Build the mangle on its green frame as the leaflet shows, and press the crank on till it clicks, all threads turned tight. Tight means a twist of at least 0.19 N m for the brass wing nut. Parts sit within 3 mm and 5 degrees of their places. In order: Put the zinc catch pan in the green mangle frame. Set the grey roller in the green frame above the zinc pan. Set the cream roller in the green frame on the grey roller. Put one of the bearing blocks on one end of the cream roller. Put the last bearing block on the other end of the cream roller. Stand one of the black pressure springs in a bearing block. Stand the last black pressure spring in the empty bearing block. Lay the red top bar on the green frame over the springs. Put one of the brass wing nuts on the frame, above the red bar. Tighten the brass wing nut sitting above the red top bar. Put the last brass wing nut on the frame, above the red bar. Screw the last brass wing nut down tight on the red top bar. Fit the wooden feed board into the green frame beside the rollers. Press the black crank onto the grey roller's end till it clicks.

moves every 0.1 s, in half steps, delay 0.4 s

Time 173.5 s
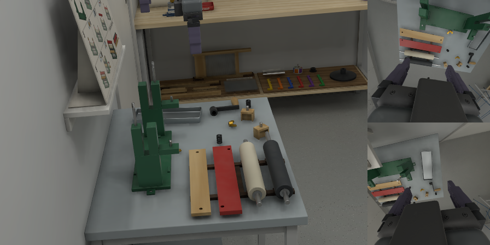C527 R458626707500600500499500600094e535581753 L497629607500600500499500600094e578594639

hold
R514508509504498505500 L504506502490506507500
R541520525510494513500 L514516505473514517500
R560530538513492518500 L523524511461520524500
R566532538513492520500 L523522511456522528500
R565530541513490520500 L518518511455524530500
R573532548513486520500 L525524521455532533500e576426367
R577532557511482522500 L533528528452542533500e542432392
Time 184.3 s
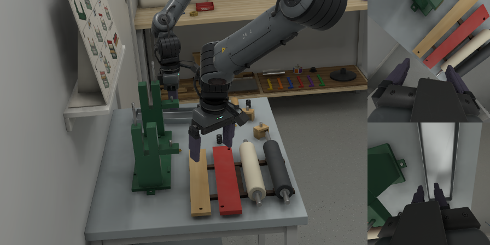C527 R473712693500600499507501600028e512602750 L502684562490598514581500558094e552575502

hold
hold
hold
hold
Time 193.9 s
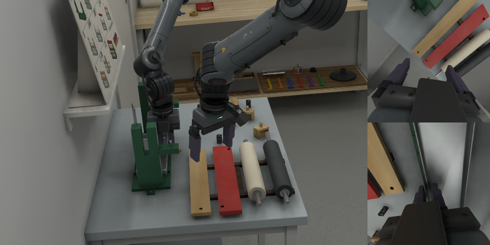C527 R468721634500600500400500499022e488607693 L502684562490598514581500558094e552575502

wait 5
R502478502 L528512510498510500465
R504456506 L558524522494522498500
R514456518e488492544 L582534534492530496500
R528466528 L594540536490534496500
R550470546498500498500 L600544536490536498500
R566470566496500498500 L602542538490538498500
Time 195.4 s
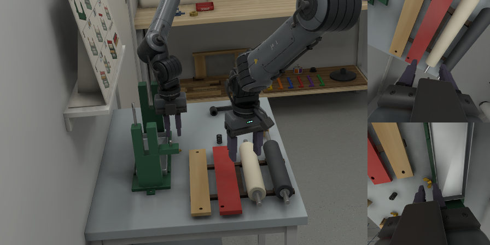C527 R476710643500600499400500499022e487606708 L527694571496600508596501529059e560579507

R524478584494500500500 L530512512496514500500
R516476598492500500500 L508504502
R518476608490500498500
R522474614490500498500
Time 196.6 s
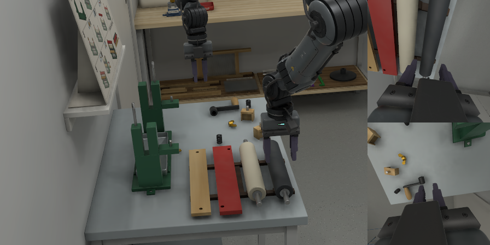C527 R498693705500599484400500499022e511576772 L548704580500600500600500501059e568588516

hold
hold
hold
hold
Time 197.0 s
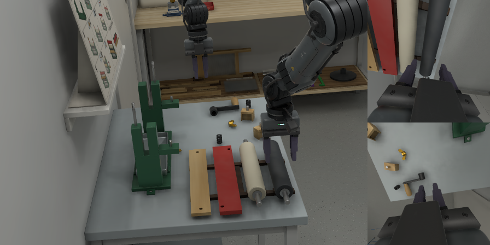C527 R499692708500599483400500499022e514572775 L548704580500600500600500501059e568588516

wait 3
L500522500
L500546498
L498552500
L498550500
L500548500
L500542500
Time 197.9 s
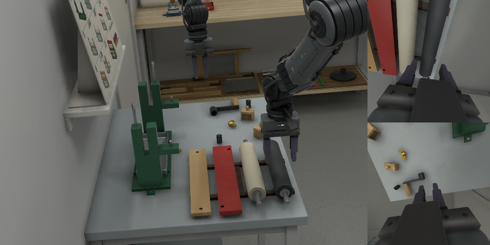C527 R499692707500599483400500499022e514572775 L548704580500600500600500501059e568589517

L500524500
hold
hold
L500500500500500500460
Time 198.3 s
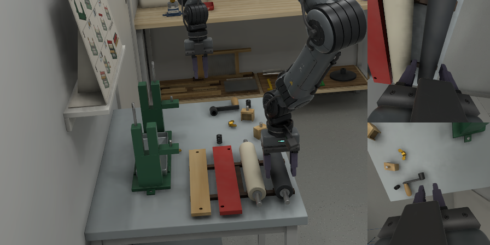C527 R499692707500599483400500499022e514572775 L548717580500600500600500501059e568595523

L500500500500500500460
L500500500500500500460
hold
L500500500500500500460
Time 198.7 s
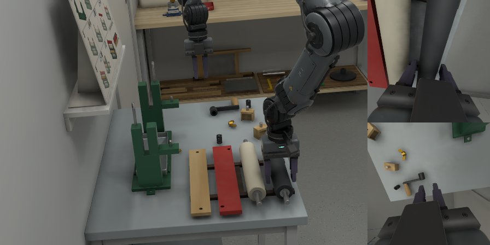C527 R499692707500599483400500499022e514572775 L548720579500600500600500501059e568596524

L502500500500500500490
L500500500500500500490
L500500500500500500490
hold
hold
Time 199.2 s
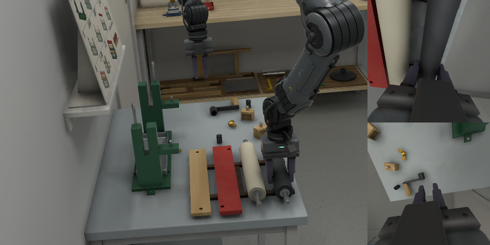C527 R499692707500599483400500499022e514572775 L548720579500600500600500501047e568596524

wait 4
L496474504
L490448510
L476434524504500502500
L460430534504500506500
L438432540504500508500
L420436540502500510500
L406438538502500512500
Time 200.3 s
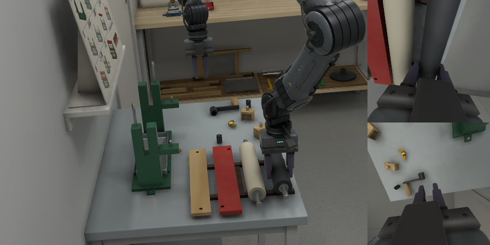C527 R499692708500599483400500499022e514572775 L547715580500600498600500501047e568595522

L404434542504500512500
L404432540504500510500
L404432540504500510500
L402432542504500512500
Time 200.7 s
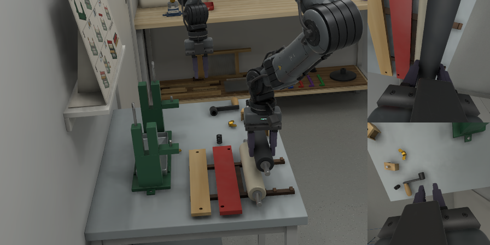C527 R499692708500599483400500499022e514572775 L534701588495600498600505501047e565594520

L404432542504498512500
L404432542504498512500
L406432542504500512500
L406430542504500512500
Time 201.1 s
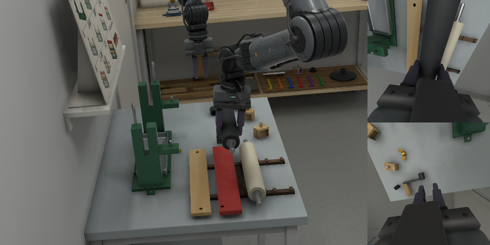C527 R499692707500599483400500499022e514572775 L512687596487599498599513500047e558599523

L406430542504500512500
L408434542504500512500
L412442538504500510500
L418458532504500508500
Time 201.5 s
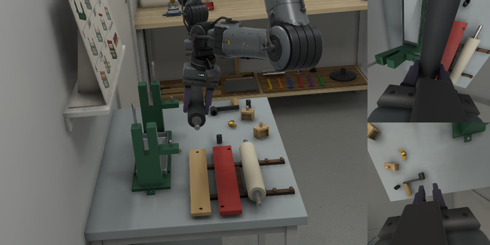C527 R499692707500599483400500499022e514572775 L491673605478598498598522501047e547606528

L428476526504500508500
L446496518504500508500
L464514512
L482536506
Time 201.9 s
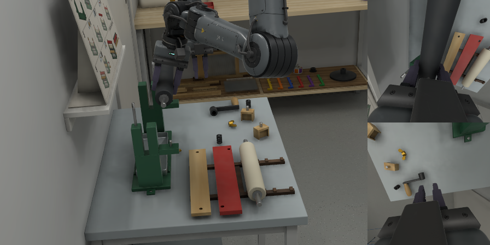C527 R499692707500599483400500499022e514572775 L470659613471596498596529500047e536613539

L494552504
L500560502
L502558502
L502534502
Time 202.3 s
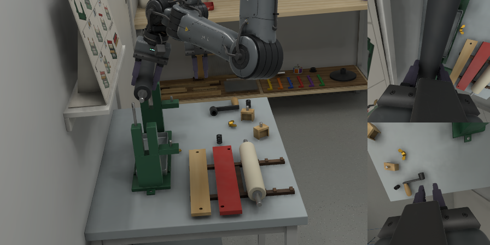C527 R499692707500599483400500499022e514572775 L458659617467594498594533500047e530617546

L504508502
hold
hold
hold
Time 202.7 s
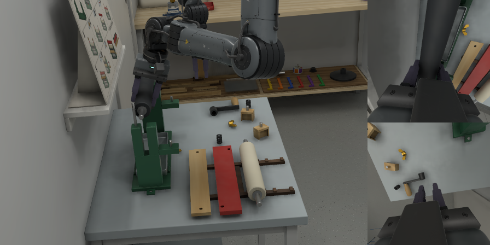C527 R499692707500599483400500499022e514572775 L456672617466594498594534500047e532617548

L500494500504500502500
hold
L500496502
L500496502504500500500
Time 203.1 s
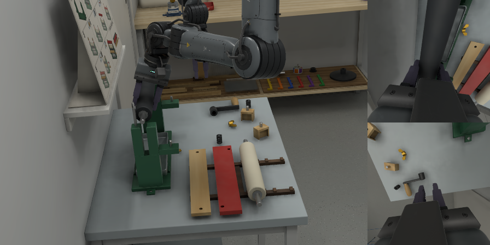C527 R499692707500599483400500499022e514572775 L457674617466594499594534500047e532617548

hold
L500494502
hold
hold
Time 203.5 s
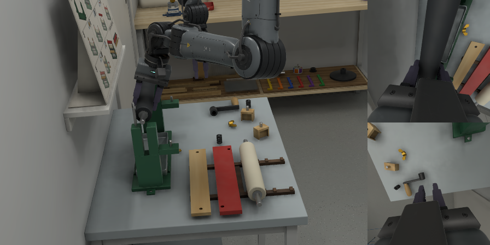C527 R499692707500599483400500499022e514572775 L457674617466594499594534500047e532617548

L500494504
L498494504
hold
hold
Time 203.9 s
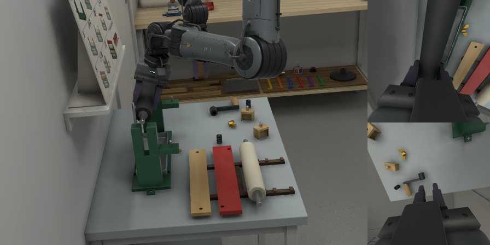C527 R499692708500599483400500499022e514572775 L457674617466594499594534501047e533617548

hold
L502506502
L502520502502498502500
L502528504
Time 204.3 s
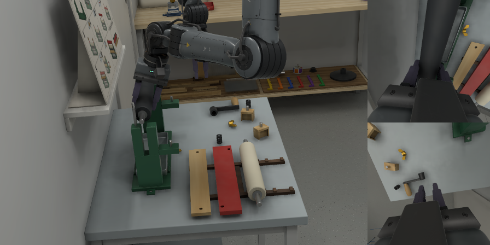C527 R499692708500599483400500499022e514572775 L456674618466594499594534501047e532617548

L500532502
L502548502e510508520
L500568502e506510526
R500500502 L502564502e504508524
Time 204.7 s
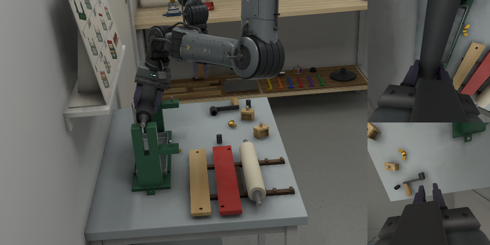C527 R499692708500599483400500499022e514572775 L457677618465594498594535501047e532617548

L500556498e502506520
L500542500
L500524500502498500500
L502508500
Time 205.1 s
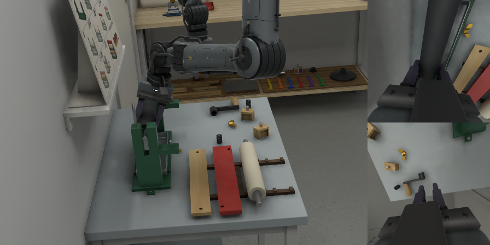C527 R499692708500599483400500499022e514572775 L457690618465594499594535500047e533618551

L500500500498498500500
hold
hold
hold
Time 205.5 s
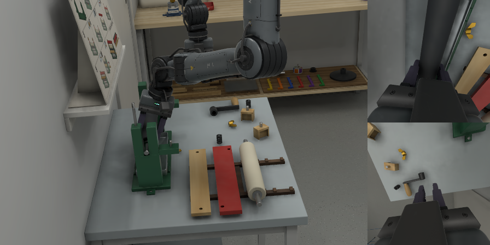C527 R499692708500599483400500499022e514572775 L457698618466594501594534501047e534619554

L500492500
L500488500
L500484502
L500482502
hold
L500490500
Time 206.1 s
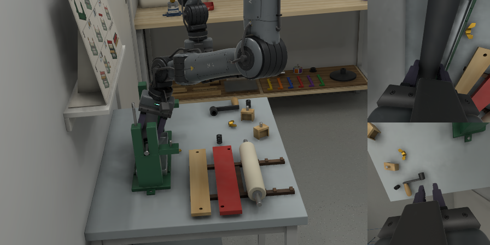C527 R499692708500599483400500499022e514572775 L457698618466594501594534501047e534619554

hold
hold
L500500500
L500506500
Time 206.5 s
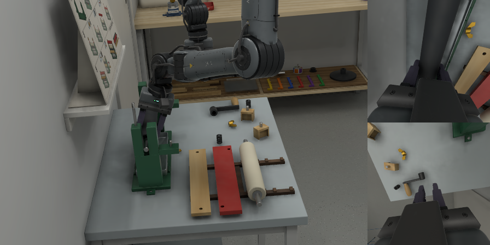C527 R499692708500599483400500499022e514572775 L457696618466594499594534501047e532619554

L500510500
L500508502
hold
hold
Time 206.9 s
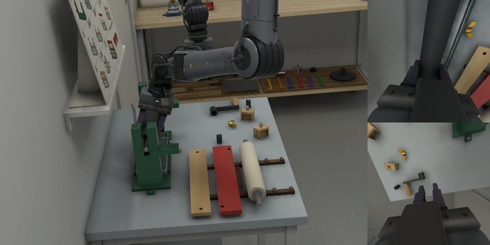C527 R499692708500599483400500499022e514572775 L457697618466594498594534501047e532619554

L500498500
hold
L500502500496500500513
hold
hold
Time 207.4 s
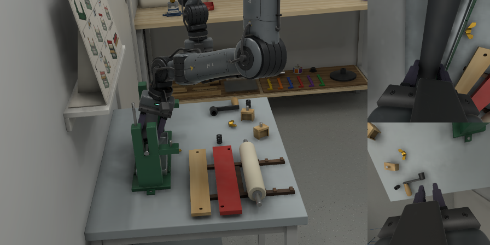C527 R499692707500599483400500499022e514572775 L457698618466594500594534501047e534619554

hold
hold
hold
hold
hold
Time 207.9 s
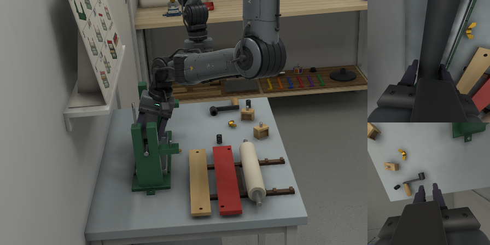C527 R499692708500599483400500499022e514572775 L457698618466594500594534501060e533619554

hold
hold
hold
L502500498
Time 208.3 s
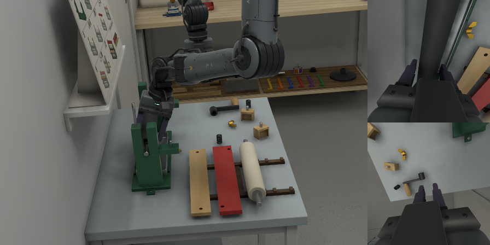C527 R499692708500599483400500499022e514572775 L457699618466594499594534501060e533619554

hold
hold
hold
hold
hold
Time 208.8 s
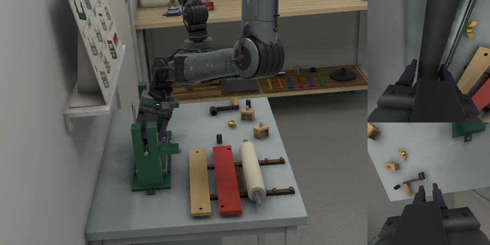C527 R499692708500599483400500499022e514572775 L457699618466594499594534501060e533619554

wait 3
L510474500
L520452500
L524454496
L528466492500500498500
L540482484500500496500
L554496474500500494500
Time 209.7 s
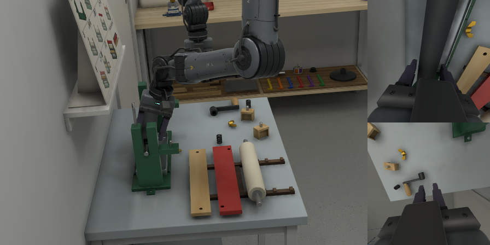C527 R499692708500599483400500499022e514572775 L458696618466594499594534501060e533619553

L576504462500500490500
L594508454500500488500
L604510450500500488500
L604512446500500488500
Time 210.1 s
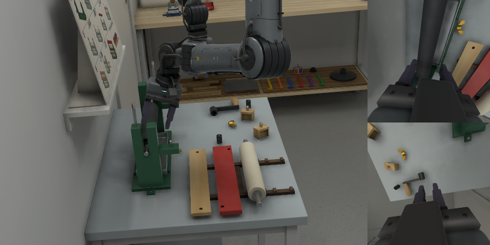C527 R499692708500599483400500499022e514572775 L464688616467594499594533501060e536617546

L600520444500500486500e576462464
L598530444500500484500
L598534442500500484500
L596534440500500484500
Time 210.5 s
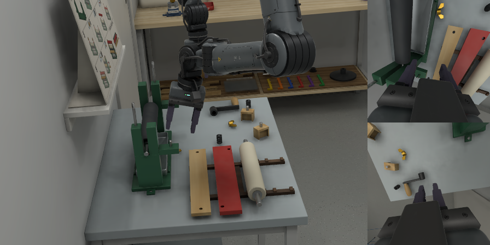C527 R499692708500599483400500499022e514572775 L484690607475597499597525501060e548611536

L596534440500500484500
L592532444500502484500
L578526454500502486500
L558518464500500490500
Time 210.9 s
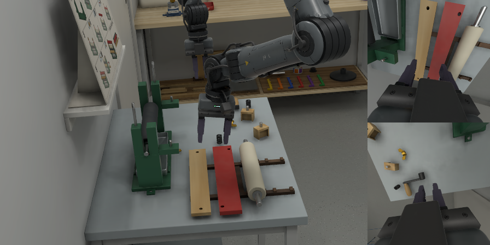C527 R499692708500599483400500499022e514572775 L506696594486599500599514501060e564602529

L532510480500500494500
hold
hold
hold
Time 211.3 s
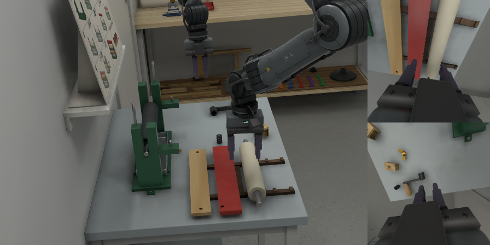C527 R499692708500599483400500499022e514572775 L526702582497600500600503500060e573594525

hold
L498522502500498500500
L498546502
L498554504
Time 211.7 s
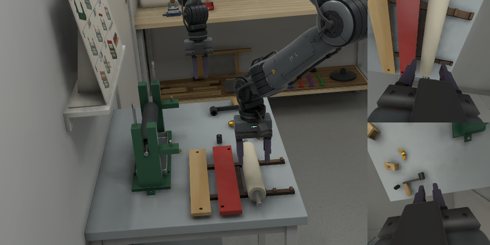C527 R499692708500599483400500499022e514572775 L530704579500600500600500500060e574592524

L498550502e496524528
L500548500
L502542500
L500524500
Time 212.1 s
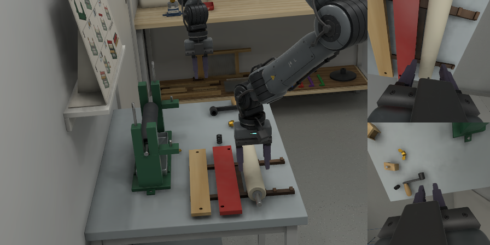C527 R499692708500599483400500499022e514572775 L530710580500600500600500501060e573595526

hold
L500500498
L500500498500500500460
L500500500500500500460
